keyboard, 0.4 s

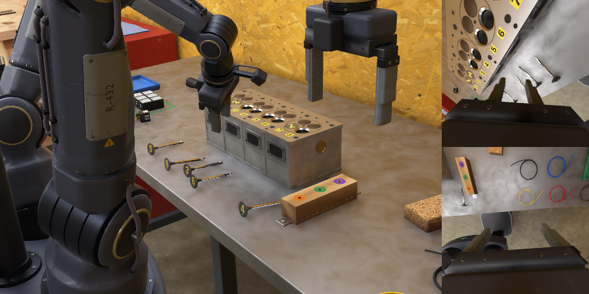R 146 246 679, 0 100 0, 54 0 -84, 110. L -30 437 1149, -3 91 42, -42 37 -83, 42. Camera 1416, -3 40 92, 100 7 0

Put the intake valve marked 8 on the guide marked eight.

L> a67 f30 w13 k8 q18 l18
